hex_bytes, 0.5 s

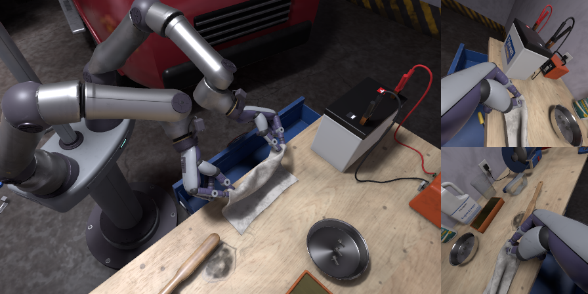R 6 645 336, 81 56 -18, -41 33 -85, 0, tips 17 38 138, 23 55 138, 6 32 80, -11 28 71. L 160 645 487, 47 47 -75, -75 -23 -62, 0, tips 16 -40 138, 23 -55 138, 5 -32 81, -11 -28 70. Camera 1654, -1 80 60, 100 2 0

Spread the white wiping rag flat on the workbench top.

41A7D674D7A273689CFFF80080080080080080080080080080080080045579B6927AD5E66BFFEF800800800800800800800800800800800800
